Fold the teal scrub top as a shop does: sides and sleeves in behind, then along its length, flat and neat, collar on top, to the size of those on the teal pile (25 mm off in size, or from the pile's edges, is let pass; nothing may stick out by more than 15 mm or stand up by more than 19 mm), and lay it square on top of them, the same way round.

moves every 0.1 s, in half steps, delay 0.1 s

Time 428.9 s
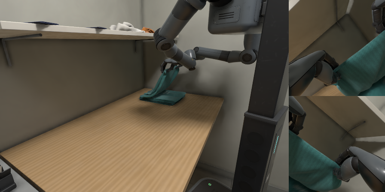C518 R563548590453583530430444544003t517541622i525559625m506560625r487554621e656522494 L536549550457586527573551454004t517462622i525442625m506442625r487447622e522496456

R504448493504500507500 L501448496504500507500
R506450492504500507500 L505448495504500507500
R509452494504500507500 L507452494504498507500
R510456491503500505500 L506458492504500507500e491486506
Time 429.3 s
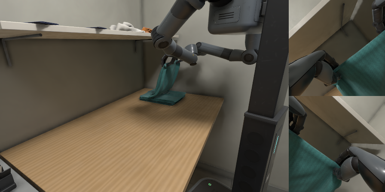C518 R564537589448579533433439542003t517541622i525560625m506560625r487554621e657522492 L536538549452583530570556456004t517461622i525441625m506441625r487447622e519494456

R512462489503500505500 L510460491503500505500e489486505
R515464486503500505500r500498500 L513462486503500505500e493490504
R518464483503500505500 L516464483503500505500
R521468478503500505500 L518466481503500505500
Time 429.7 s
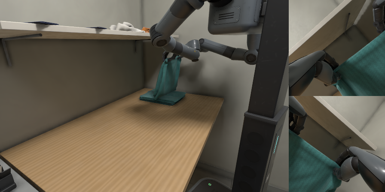C518 R566528587445576535436435541003t517541622i525560625m506560625r487554622e660522490 L538529547449580532567560457004t517461622i525441625m506441625r487446622e517492457

R523470477r500498499 L521468478
R525472477501498504500 L523470477501500504500
R524474475503498505500 L523474477502500506500
R524476475 L525476477
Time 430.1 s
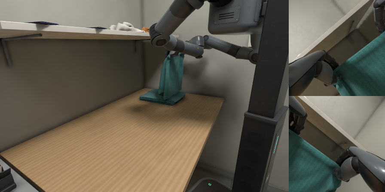C518 R571521582443574536438432539002t517541622i525560625m506560625r487554622e665521486 L542522543447578534566563458004t517461622i525441625m506441625r487446622e516491457

R524478475501500504500 L525478477503500503500e514524490
R523482476 L525480477e526546475
R523484477501500502500e514494474 L523482476501498502500e532552471
R522486480502500501500e514494476 L519484477501498504500e530544474
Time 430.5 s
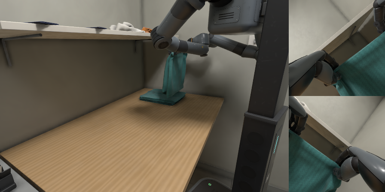C518 R576517577441572537439430538002t517541622i525560625m506560625r487554621e670520480 L548517538445576535564565459004t517461622i525441625m506441625r487446622e519496455

R518488483 L518488481e526534479
R512492489 L510494491e515518488
L503498497
hold
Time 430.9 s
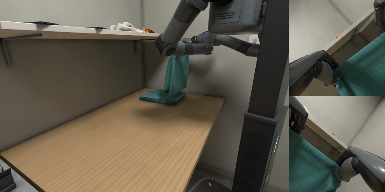C518 R580514573440571538440429537002t517541622i525560625m506560625r487554621e673518476 L551514534444575535563566460004t517461622i525441625m506441625r487446622e525503450

hold
hold
hold
hold
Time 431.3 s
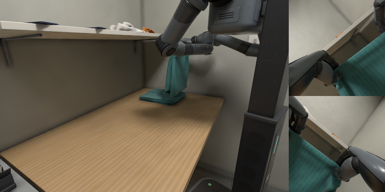C518 R580514573440571537440430537002t517541622i525560625m506560625r487554621e673518476 L551514534444575535563566460004t517461622i525441625m506441625r487446622e525503450

hold
hold
hold
hold
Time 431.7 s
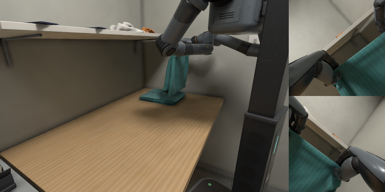C518 R580514573440571537440429537002t517541622i525560625m506560625r487554621e673518476 L551514534444575535563566460004t517461622i525441625m506441625r487446622e525503450

hold
hold
hold
hold
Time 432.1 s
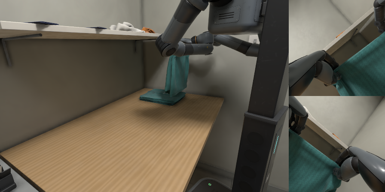C518 R580514573440571537440429537002t517541622i525560625m506560625r487554621e673518476 L551514534444575535563566460004t517461622i525441625m506441625r487446622e525503450

hold
hold
hold
hold
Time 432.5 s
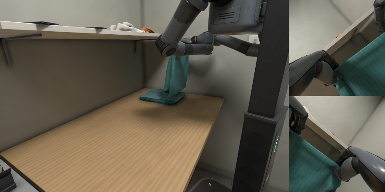C518 R580514573440571537440429537002t517541622i525560625m506560625r487554621e673518476 L551514534444575535563566460004t517461622i525441625m506441625r487446622e525503450

hold
hold
hold
hold
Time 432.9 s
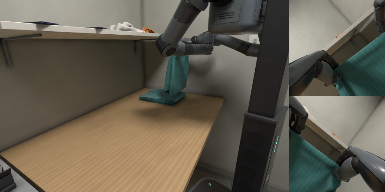C518 R580514573440571537440429537002t517541622i525560625m506560625r487554621e673518476 L551514534444575535563566460004t517461622i525441625m506441625r487446622e525503450

hold
hold
B494500507
B482500520
R501498496 B468499538
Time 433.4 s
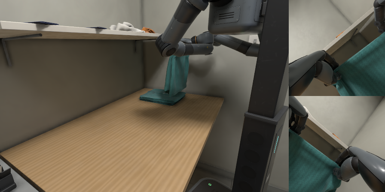C518 R580515573440571537440430537002t517541622i525560625m506560625r487554621e673518476 L551514534443575534564566460004t517461622i525441625m506441625r487446622e525503449

L505494488 B456498553
R506490484 L506492484 B447497563
B441496566
R503498497 L503498497 B441496567
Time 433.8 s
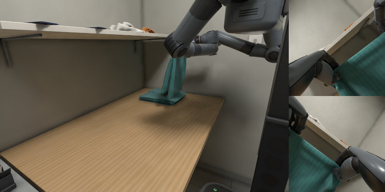C518 R572515554435571528435430528002t517541622i525560625m506560625r487553621e679518472 L549514511439575526569566470004t517461622i525441625m506441625r487446622e536503424

R501502504 B445497562
B452497552
B463498541
R497502505 B477499525
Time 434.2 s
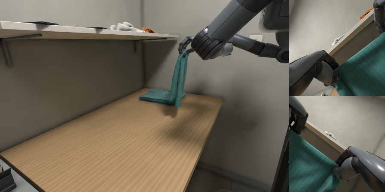C518 R567514527431571516431429515002t518541622i525560625m506560625r487553621e687518467 L553514481435575514573566484004t516461622i525441625m506441625r487446622e556503393

R495502505 B491500508
R494504508 L492504508
hold
hold
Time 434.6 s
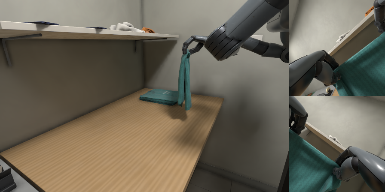C518 R567514521430571513430429512002t518541622i525560625m506560625r487553621e689518466 L555514474434575511574567487004t516461622i525441625m506441625r487446622e562503387

hold
hold
hold
hold
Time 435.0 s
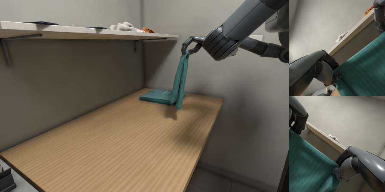C518 R567514522431571513430429512002t518541622i525560625m506560625r487553621e689518466 L554514475435575511574566487004t516461622i525441625m506441625r487446622e561503387

hold
hold
hold
hold
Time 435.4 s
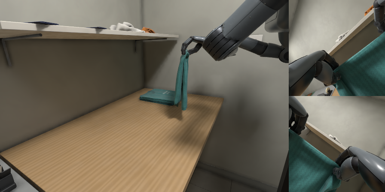C518 R567515522431571512430430512002t518541622i525560625m506560625r487553621e689518466 L554514475435575511574566487004t516461622i525441625m506441625r487446622e561503387

hold
hold
hold
hold
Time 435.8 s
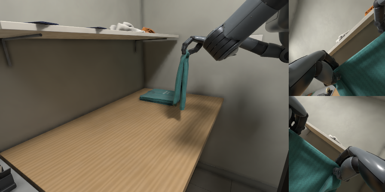C518 R567514521431571512430429512002t518541622i525560625m506560625r487553621e689518466 L554514474435575511574566487004t516461622i525441625m506441625r487446622e561503387

hold
hold
hold
hold
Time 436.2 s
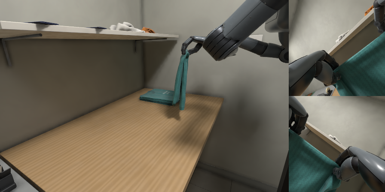C518 R567514521431571512430429512002t518541622i525560625m506560625r487553621e689518466 L554514474435575511574566487004t516461622i525441625m506441625r487446622e561503387

hold
hold
hold
hold
